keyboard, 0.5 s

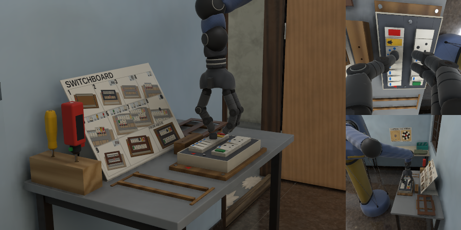R 135 367 1380, 5 100 -4, 84 -7 -54, 34, tips 0 -29 176, 15 27 178, -15 28 178. Camera 467, 0 23 97, 100 2 0

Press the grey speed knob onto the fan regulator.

> d5 f13 s3 l1 thumb 0 -1 1
